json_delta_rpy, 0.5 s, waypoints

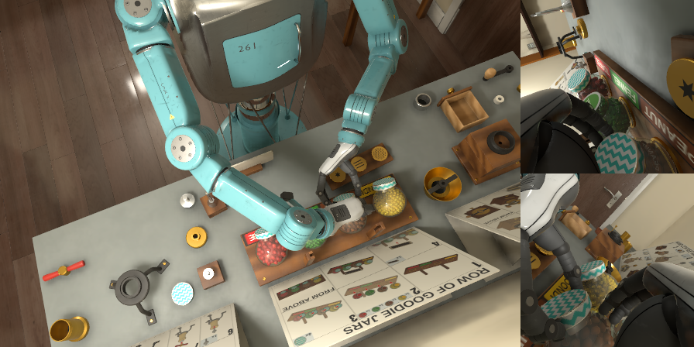R 570 44 936, 1 27 -96, 3 96 27, 46, tips 15 17 124, 22 77 126, 4 77 125. L 519 54 924, 88 -1 -47, 3 100 3, 62, tips 15 -8 125, 21 -85 125, 4 -85 125. Base. Camera 716 -198 1853, -34 8 -94, 37 93 -6

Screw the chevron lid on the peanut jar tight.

{"right": {"position": {"x": -0.5, "y": -1.4, "z": -4.8}, "rotation": {"roll": -0.5, "pitch": 0.2, "yaw": 0.0}, "grip": 0.32, "thumb": {"thumb_x": 1.0, "thumb_y": 6.0, "thumb_z": 0.0}, "index": {"index_x": -0.7, "index_y": -1.2, "index_z": -0.6}, "middle": {"middle_x": 0.5, "middle_y": -8.4, "middle_z": -1.9}}, "left": {"position": {"x": 0.3, "y": -0.2, "z": -1.0}, "rotation": {"roll": 0.0, "pitch": -0.2, "yaw": 0.0}, "grip": 0.54, "thumb": {"thumb_x": 0.0, "thumb_y": -5.0, "thumb_z": 0.0}, "index": {"index_x": 0.0, "index_y": 5.0, "index_z": 0.0}, "middle": {"middle_x": 0.0, "middle_y": 5.0, "middle_z": 0.0}}}
